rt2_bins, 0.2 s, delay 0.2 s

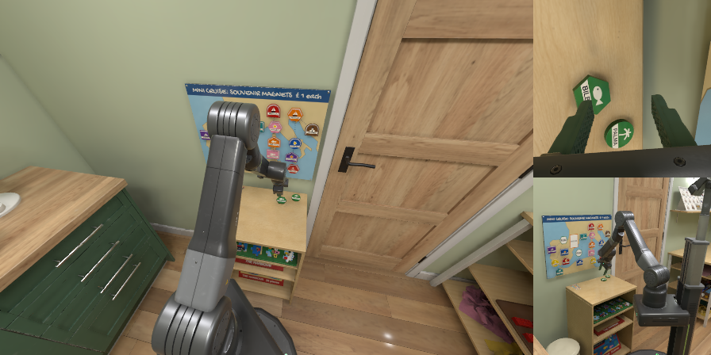R 379 -555 85, 27 -36 -89, 59 -67 45, 57. Base. Head -40 40. Camera -104 -58 742, 59 -49 -64, -64 -77 0

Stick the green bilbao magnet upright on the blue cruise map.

0 124 127 118 153 145 130 124 128 128 128 128 128
